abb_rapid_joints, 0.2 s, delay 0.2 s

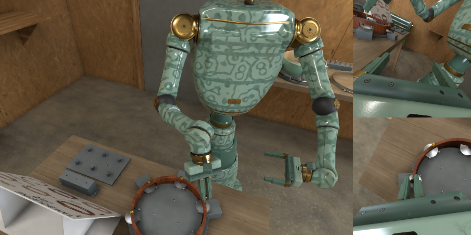R joints 30 14 -26 91 51 -96 -144, 554 -156 939, 46 16 -87, 34 -94 0, 11. L joints 37 26 -59 44 -74 107 -149, 383 120 885, -28 -96 -7, -95 26 15, 110. Torso joints 431. Base. Camera 953 -275 1590, -77 2 -63, -1 100 4
T_ROB_R: MoveAbsJ [30.4,14.4,-26.1,91.3,50.6,-96.5,-143.5], vmax, fine, tool0;
T_ROB_R: g_MoveTo 10.6;
T_ROB_L: MoveAbsJ [36.8,26.4,-59.4,44.4,-74.3,106.8,-149.3], vmax, fine, tool0;
T_ROB_L: g_MoveTo 110.0;
Set_torso [430.6];
Set_base [0.0,0.0,0.0];

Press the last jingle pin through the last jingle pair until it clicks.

T_ROB_R: MoveAbsJ [29.8,14.7,-26.9,89.5,49.0,-92.8,-145.1], vmax, fine, tool0;
T_ROB_R: g_MoveTo 0.0;
T_ROB_L: MoveAbsJ [36.8,26.3,-59.4,44.3,-74.4,106.9,-149.3], vmax, fine, tool0;
Set_base [0.1,0.1,0.0];
